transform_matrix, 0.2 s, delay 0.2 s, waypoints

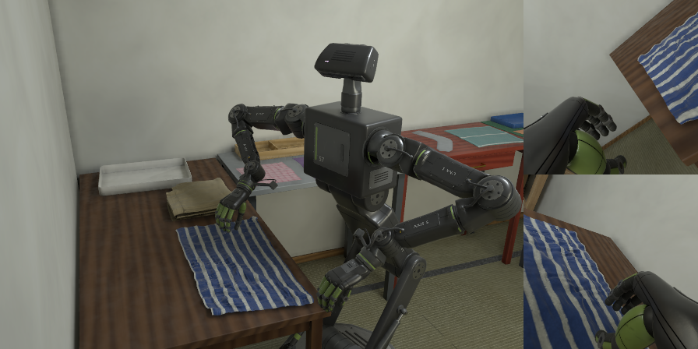R 341 -227 90, 27 7 -96, 90 33 28, 37, tips 15 21 125, 21 73 125, 4 73 125, -13 74 122, -28 75 110. L 339 285 77, 21 -6 -98, -94 27 -22, 37, tips 15 -21 124, 21 -73 125, 4 -73 125, -13 -74 122, -27 -76 109. Base. Camera 1131 1090 899, -53 -76 -37, -82 58 -1
right matrix: -0.338 0.902 0.270 0.341 0.941 0.331 0.073 -0.227 -0.024 0.279 -0.960 0.090; gripper: 0.037; thumb: 0.015 0.021 0.125; index: 0.021 0.073 0.125; middle: 0.004 0.073 0.125; ring: -0.013 0.074 0.122; little: -0.028 0.075 0.110
left matrix: -0.278 -0.937 0.209 0.339 -0.960 0.271 -0.062 0.285 0.002 -0.218 -0.976 0.077; gripper: 0.037; thumb: 0.015 -0.021 0.124; index: 0.021 -0.073 0.125; middle: 0.004 -0.073 0.125; ring: -0.013 -0.074 0.122; little: -0.027 -0.076 0.109
base: 0.000 0.000 0.000

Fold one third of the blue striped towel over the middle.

right matrix: -0.549 0.828 0.118 0.411 0.836 0.547 0.051 -0.179 -0.023 0.127 -0.992 0.082; gripper: 0.038; middle: 0.004 0.072 0.125; ring: -0.013 0.073 0.122
left matrix: -0.360 -0.933 0.025 0.364 -0.933 0.360 -0.011 0.233 0.001 -0.027 -1.000 0.055; gripper: 0.038; thumb: 0.015 -0.020 0.124; ring: -0.013 -0.073 0.122; little: -0.027 -0.075 0.109
base: -0.001 0.000 0.000
